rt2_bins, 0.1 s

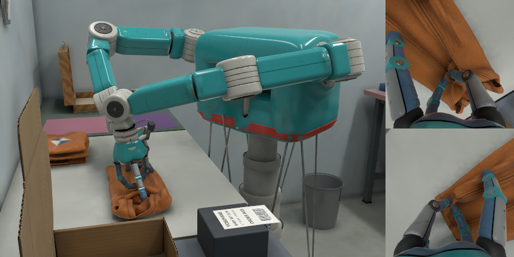R 379 -159 25, -36 21 -91, 88 -27 -40, 0, tips 0 -5 124, 76 0 121, 0 7 123, -75 0 122. L 507 -20 38, -12 8 -99, -90 41 14, 0, tips 0 5 122, 94 0 110, 0 -8 122, -93 0 111. Base. Camera 1097 796 484, -67 -69 -28, -72 70 0

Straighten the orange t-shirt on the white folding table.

0 126 129 128 128 128 128 255 128 128 128 128 128 128 128 128 128 128 128 128 128 128 128 128 128 128 255 128 128 128 128 128 128 128 128 128 128 128 128 128 128 128
